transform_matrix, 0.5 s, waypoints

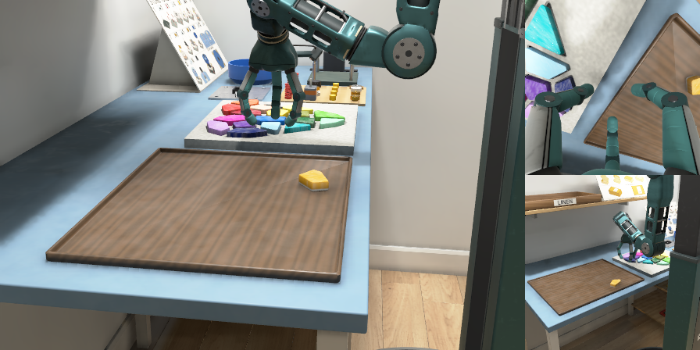R 345 -98 82, 1 4 -100, 7 100 4, 65, tips 0 -41 153, 35 20 152, -36 21 153. Base. Camera 262 1184 395, 8 -94 -32, -100 -8 0
matrix: -0.997 0.071 0.007 0.345 0.071 0.996 0.044 -0.098 -0.004 0.044 -0.999 0.082; gripper: 0.065; thumb: 0.000 -0.041 0.153; index: 0.035 0.020 0.152; middle: -0.036 0.021 0.153
base: 0.000 0.000 0.000

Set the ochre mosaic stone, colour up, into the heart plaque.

matrix: -0.857 -0.515 0.017 0.277 -0.515 0.857 0.022 0.072 -0.026 0.010 -1.000 0.065; middle: -0.036 0.020 0.153
